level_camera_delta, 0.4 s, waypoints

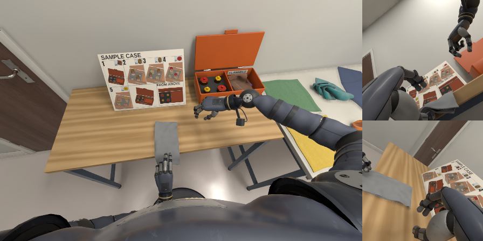R 98 561 371, -30 95 7, -93 -31 20, 27, tips 15 26 124, 23 68 125, 6 68 126, -10 40 66, -22 39 59. L -59 661 195, -5 26 96, 1 97 -26, 50, tips 15 -15 124, 24 -79 125, 7 -80 125, -10 -40 66, -21 -39 59. Base. Head -8 58. Camera 1526, 0 85 53, 100 0 0

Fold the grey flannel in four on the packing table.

R500500500500500500501t500500500i500501500m500500500r500501500l500500499 L499500506493498499488t500494500i500507500m500507500r500500500l500500500 B500500500
